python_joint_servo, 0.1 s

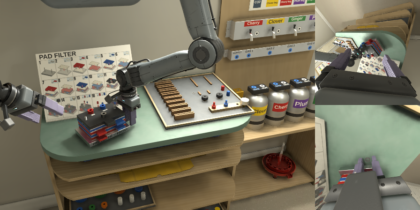R joints -23 19 -52 98 18 -68 90, 125 -77 24, 0 0 -100, -80 -60 0, 27. L joints -51 63 -90 117 57 11 30, -139 175 244, 41 -54 -73, 35 84 -43, 94. Torso joints 738. Base. Camera -954 -77 735, 85 -9 -51, -12 -99 -1
right.servo_j([-0.396, 0.337, -0.904, 1.710, 0.311, -1.190, 1.575])
right.gripper.move(0.027)
left.servo_j([-0.884, 1.100, -1.564, 2.046, 0.997, 0.198, 0.525])
left.gripper.move(0.094)
torso.move(0.738)
base.move(0.000, 0.000, 0.000)

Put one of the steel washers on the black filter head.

right.servo_j([-0.388, 0.328, -0.899, 1.672, 0.282, -1.165, 1.598])
left.servo_j([-0.884, 1.100, -1.564, 2.045, 0.997, 0.198, 0.526])
